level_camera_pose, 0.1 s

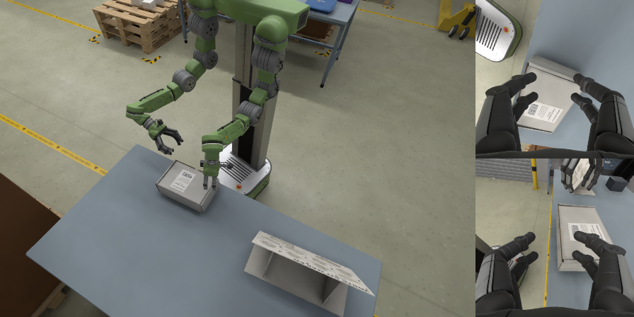R -289 995 804, 75 50 -44, -44 -12 -89, 60, tips 19 -38 146, 18 38 146, -18 38 147, -18 -37 146. L -96 997 609, -7 100 -4, -9 -4 -100, 58, tips 18 37 147, 18 -37 147, -18 -37 147, -18 37 147. Base. Camera 1959, 2 80 59, 100 -2 0
R428749451575550456456488411060t500500500i500500500m500500500r500500500 L476749402493600496491496400058t500500500i500500500m500500500r500500500 B500500500

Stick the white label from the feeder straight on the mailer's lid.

Rr500501500 L485748396495600492505493400060t500501500i500498500m500499500r500501500
